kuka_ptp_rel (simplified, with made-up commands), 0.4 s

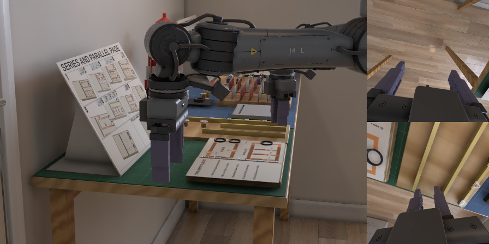R joints -24 -2 15 105 -29 -80 -17, 269 -295 57, -1 1 -100, 52 -85 -1, 27. L joints 5 2 24 91 0 -97 -24, 429 419 146, 0 0 -100, 0 -100 0, 94. Torso joints 716. Base. Camera 214 1330 466, 20 -95 -25, -98 -20 0

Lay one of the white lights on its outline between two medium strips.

R: PTP_REL {A1 5.02, A2 -5.38, A3 16.15, A4 -3.67, A5 4.19, A6 -0.07, A7 3.88}
